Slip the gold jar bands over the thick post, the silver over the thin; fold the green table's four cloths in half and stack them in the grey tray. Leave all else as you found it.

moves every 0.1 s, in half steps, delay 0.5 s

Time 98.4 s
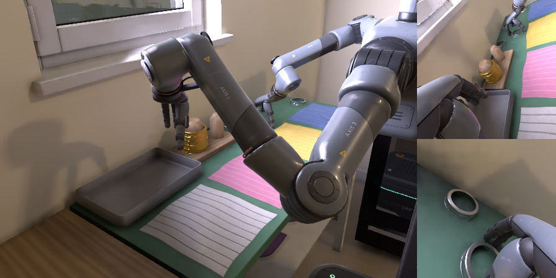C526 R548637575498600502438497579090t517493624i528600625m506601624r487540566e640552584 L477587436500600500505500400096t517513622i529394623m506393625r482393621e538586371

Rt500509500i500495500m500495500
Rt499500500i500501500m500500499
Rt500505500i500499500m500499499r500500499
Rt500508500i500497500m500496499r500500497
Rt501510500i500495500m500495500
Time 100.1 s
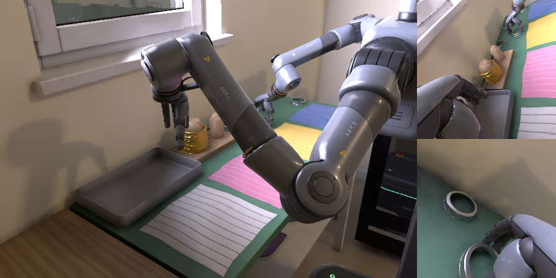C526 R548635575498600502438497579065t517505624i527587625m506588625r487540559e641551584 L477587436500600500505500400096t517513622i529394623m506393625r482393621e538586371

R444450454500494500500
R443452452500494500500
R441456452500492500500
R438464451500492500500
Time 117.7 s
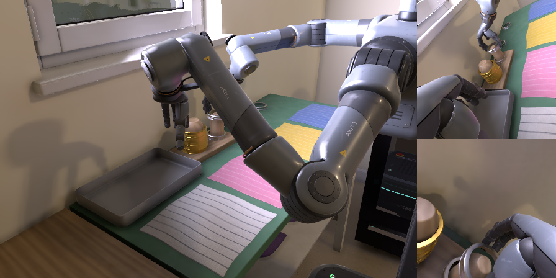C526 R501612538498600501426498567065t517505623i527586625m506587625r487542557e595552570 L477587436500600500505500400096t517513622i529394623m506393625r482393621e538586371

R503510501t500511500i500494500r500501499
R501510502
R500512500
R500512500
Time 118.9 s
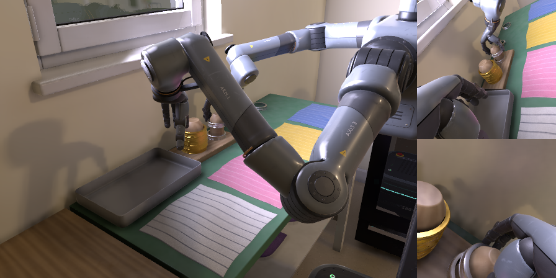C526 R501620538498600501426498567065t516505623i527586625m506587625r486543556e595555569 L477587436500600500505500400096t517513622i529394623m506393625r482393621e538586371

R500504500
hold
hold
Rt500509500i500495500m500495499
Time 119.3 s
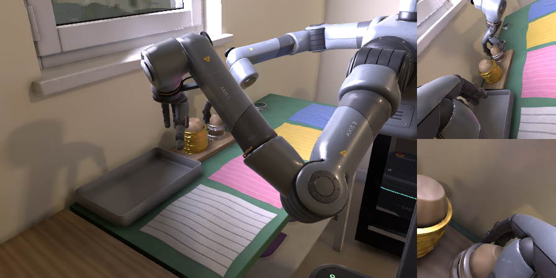C526 R501622538498600501426498567065t516505623i527586625m506587625r486543556e595556569 L477587436500600500505500400096t517513622i529394623m506393625r482393621e538586371

Rt500503500i500498500m500498500
Rt500499500i500501500m500501500
Rt500499500m500501500
Rt500499500i500502500m500502500
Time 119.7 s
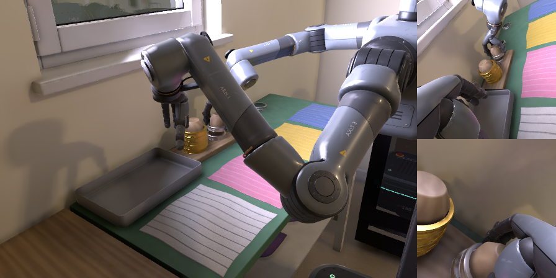C526 R501623538498600501426498567065t516505623i527586625m506587625r486543556e594556569 L477587436500600500505500400096t517513622i529394623m506393625r482393621e538586371

Rt500498500i500503500m500502500
Rt500495500i501506500m500505500r500500501
Rt501491500i501510500m500510500r500499505
Rt501493500m500508500r500497506
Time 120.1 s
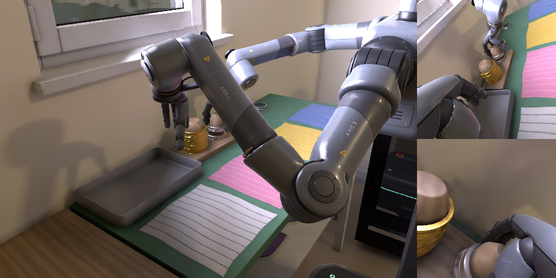C526 R501623538498600501426498567068t516503623i527588625m506588625r486543556e594556569 L477587436500600500505500400096t517513622i529394623m506393625r482393621e538586371

Rm500505500r500498507
Rr500499505
Rr500500504
hold
hold
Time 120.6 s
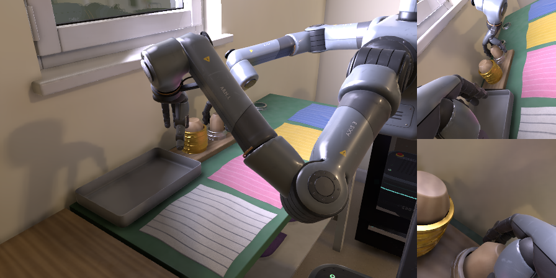C526 R501623538498600501426498567079t516498623i528594625m506594625r486543558e594556569 L477587436500600500505500400096t517513622i529394623m506393625r482393621e538586371

R500484500r500500501
R500468500
R500450500
R503440501
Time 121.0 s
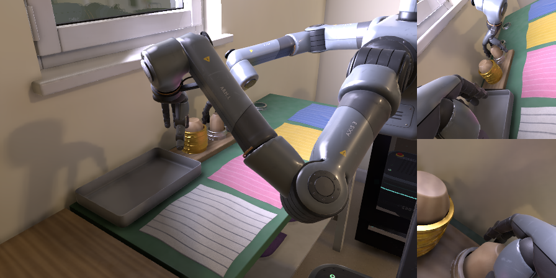C526 R501623538498600501426498567088t517494623i528599625m506599625r487540566e594556569 L477587436500600500505500400096t517513622i529394623m506393625r482393621e538586371

R506438510500504500500
R515446521500512500500e514482512
R527468537500522500500
R540492551500530500500
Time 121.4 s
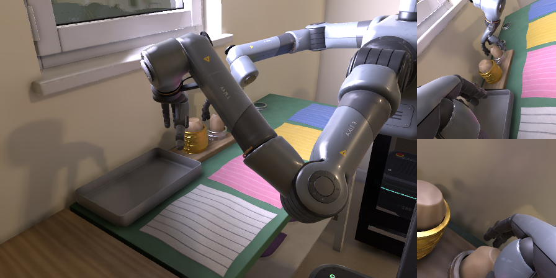C526 R501619538498600501426498567088t517494623i528599625m506599625r487540567e595555569 L477587436500600500505500400096t517513622i529394623m506393625r482393621e538586371

R544500558500532500500
R545504559500534500500
R546504561500534500500
R545504559500534500500
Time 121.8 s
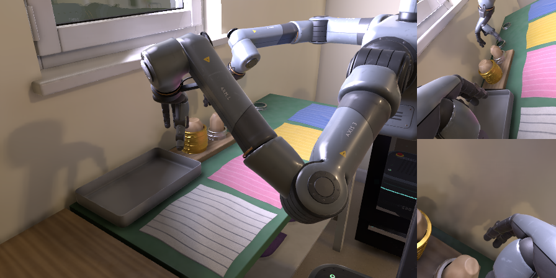C526 R504606541498600502430497572088t517494623i528599625m506599625r487540567e597549571 L477587436500600500505500400096t517513622i529394623m506393625r482393621e538586371

R545504559500534500500
R545506559500534500500
R544506562498534501500
R544508565498534501500
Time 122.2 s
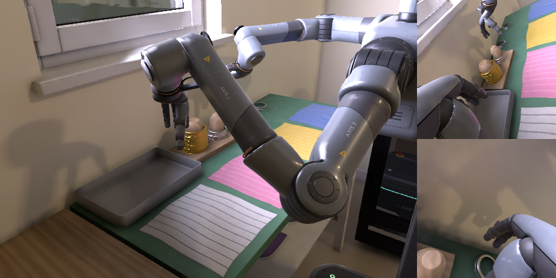C526 R513606554497600502450497587088t517494623i528599625m506599625r487540567e603548576 L477586436500600500505500400096t517513622i529394623m506393625r482393621e538586371

R542514570500528500500
R541518576502522499500
R541520580502520499500
R540522583501520502500
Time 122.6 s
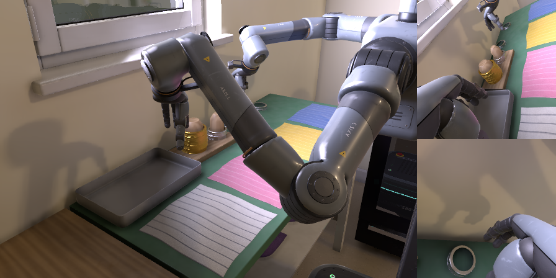C526 R523607567497600502475497597088t517494623i528599625m506599625r487540567e611548579 L477587436500600500505500400096t517513622i529394623m506393625r482393621e538586371

R540522583501520502500
R540522583500520500500
R538522582500520500500
R539522584501520502500
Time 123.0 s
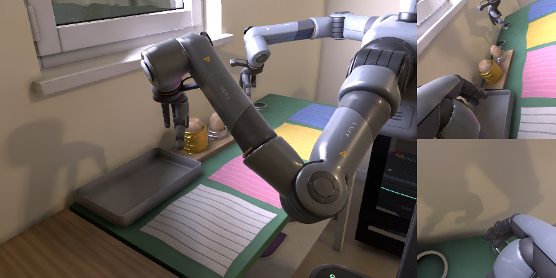C526 R533611584497600502495498600088t517494623i528599625m506599625r487540567e619548582 L477587436500600500505500400096t517513622i529394623m506393625r482393621e538586371

R538522580501518502500
R535522574501518502500
R527530556501512502500
R516540535500506500500
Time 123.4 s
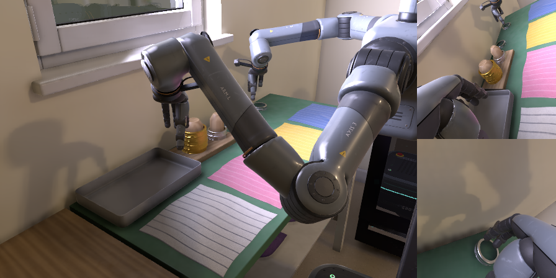C526 R542616602497600502511498599088t517494623i528599625m506599625r487540567e627548583 L478587436500600500505500400096t517513622i529394623m506393625r482393621e538586371

R507538519
R503530510
R502516503
hold
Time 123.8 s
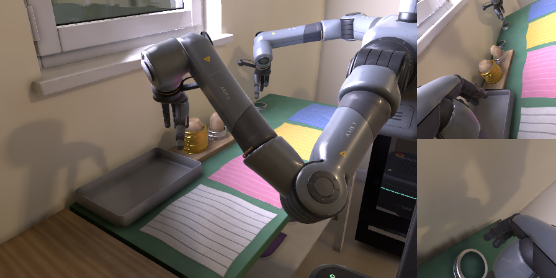C526 R549621619496600503524498597088t517494623i528599625m506599625r487540567e631549584 L478586436500600500505500400096t517513622i529394623m506393625r482393621e538586371

hold
R500508500
R501516502
R501524502
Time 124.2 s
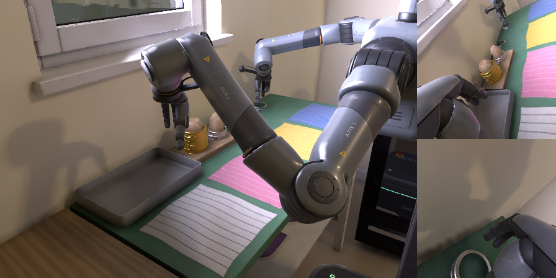C526 R551628623497600503526498597088t517494623i528599625m506599625r487540567e630553584 L477587436500600500505500400096t517513622i529394623m506393625r482393621e538586371

R500526500
R500524500
R500520500
R500516500
R500510500
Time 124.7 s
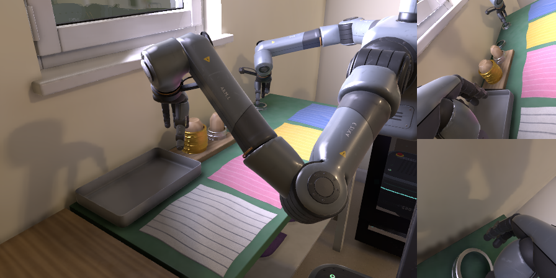C526 R551630623497600503526498597088t517494623i528599625m506599625r487540567e630554583 L477587436500600500505500400096t517513622i529394623m506393625r482393621e538586371

R500506500
hold
hold
hold
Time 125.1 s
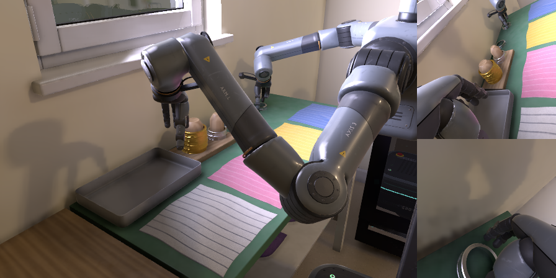C526 R551636623497600503526498597088t517494623i528599625m506599625r487540567e629556583 L477587436500600500505500400096t517513622i529394623m506393625r482393621e538586371

Rt500507500i499494500m500495500
Rt500512500i499489500m500489500
Rt500513500i499488500m500488500
Rt500512500i499488500m500488500
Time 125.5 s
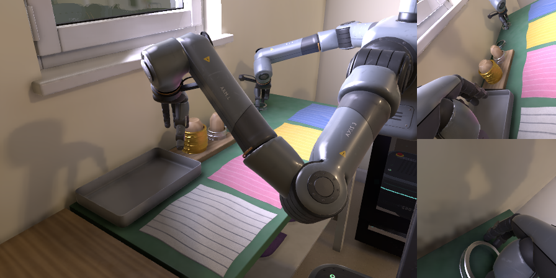C526 R551637623497600503526498597088t517494623i528599625m506599625r487540567e628557583 L477587436500600500505500400096t517513622i529394623m506393625r482393621e538586371

Rt500503500i500499500m500499500
Rt500507500i500499500m500499499r500500498
Rt501512500i500498500m500498499r500500497
Ri500496500
Rt501512500i500493500m500493500r500500497
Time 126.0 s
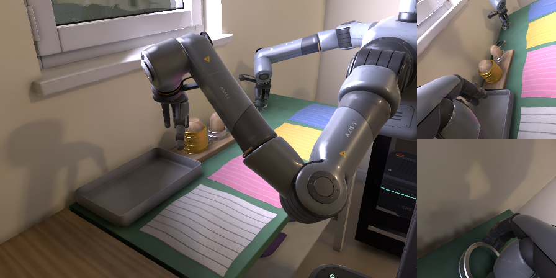C526 R551637623497600503526498597067t517505623i527588625m506589625r487540567e628557583 L477587436500600500505500400096t517513622i529394623m506393625r482393621e538586371

Rr500500497
hold
Rr500500497
hold
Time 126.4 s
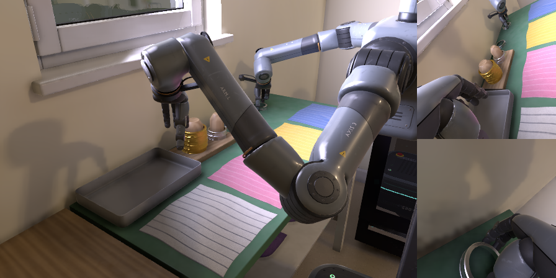C526 R551637623497600503526498597066t517506623i527589625m506589624r487540565e628557583 L477587436500600500505500400096t517513622i529394623m506393625r482393621e538586371

R500492500
R500478500r500501497
R500460500
R499446498
R493442485500496500500
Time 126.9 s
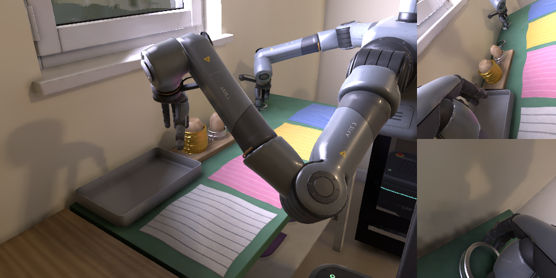C526 R551637623497600503526498597065t517506623i527588624m506589625r487540561e628557583 L477587436500600500505500400096t517513622i529394623m506393625r482393621e538586371

R486446464500490500500r500501499
R479454445500484500500
R473464432500478500500
R469468425499476498500
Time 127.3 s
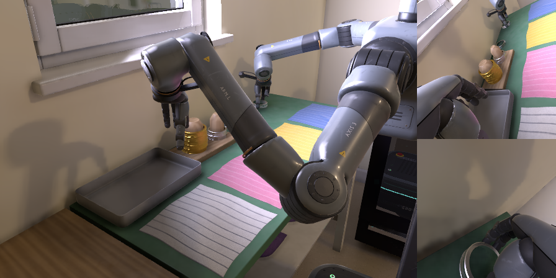C526 R551633623496600503526498597065t517506623i527588624m506589625r487541558e629555583 L477587436500600500505500400096t517513622i529394623m506393625r482393621e538586371

R468470423499476498500
R468470423500476500500e489498497
R468470423500476500500
R467472422499476498500
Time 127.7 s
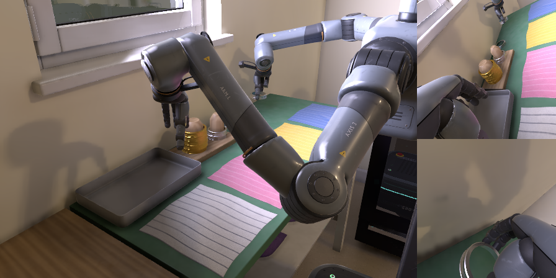C526 R548621616496600503518498598065t517506623i527588624m506589625r486542556e632549584 L477587436500600500505500400096t517513622i529394623m506393625r482393621e538586371

R462476425498474501500
R459482427498472501500
R457486428499470498500
R454488432500470500500
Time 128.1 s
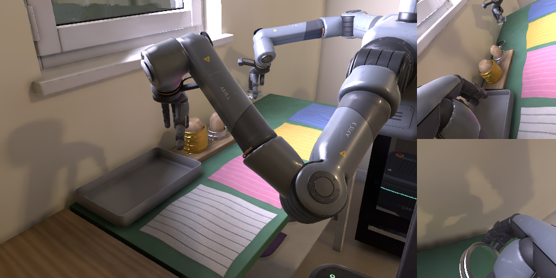C526 R541614599496600503500497600065t517506623i527588625m506589625r486542556e630547584 L477587436500600500505500400096t517513622i529394623m506393625r482393621e538586371

R452492431498468501500
R451492429498468501500
R453492433500468500500
R452494431500468500500
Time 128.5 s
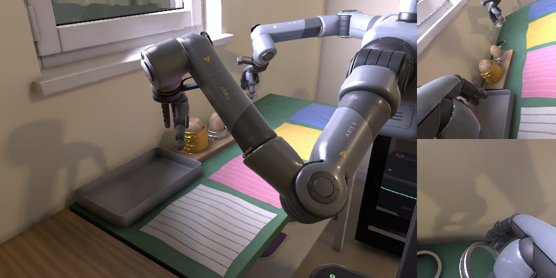C526 R533608582495600502480497598065t517506623i527588625m506589625r486542556e625547583 L477587436500600500505500400096t517513622i529394623m506393625r482393621e538586371

R452492431498468501500
R452492431498468501500
R453492433500468500500
R458500441500474500500
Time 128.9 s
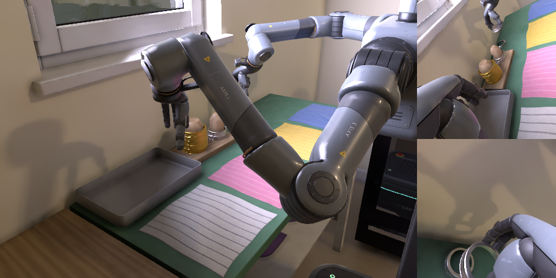C526 R522606567495600500457498590065t517506623i527588625m506589625r486542556e617547581 L477587436500600500505500400096t517513622i529394623m506393625r482393621e538586371

R463508450499484503500
R470514462499492503500
R477516474
R486512485
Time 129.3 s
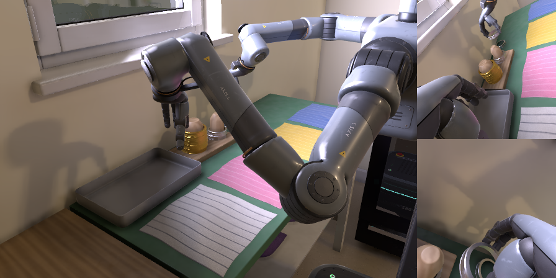C526 R512605551496600499436498577065t517506623i527588625m506589625r486542556e607548577 L477587436500600500505500400096t517513622i529394623m506393625r482393621e538586371

R496504493
hold
hold
hold
